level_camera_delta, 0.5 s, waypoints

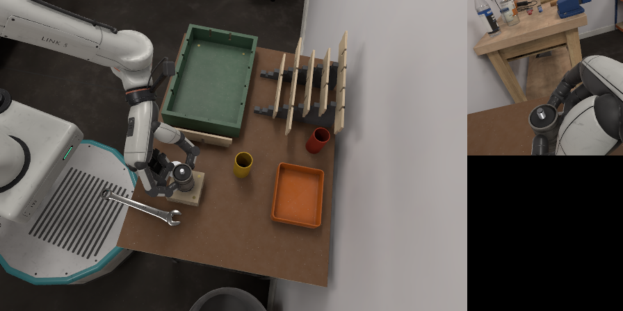R -64 674 223, 66 64 -38, -50 -1 -87, 22, tips 23 35 155, 24 95 156, 9 62 98, -14 57 87, -30 57 79. Camera 772, 6 92 39, 100 -7 0

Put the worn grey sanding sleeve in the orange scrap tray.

R500482500500500500485t501507497i501493498m501500492r499501494l499502494
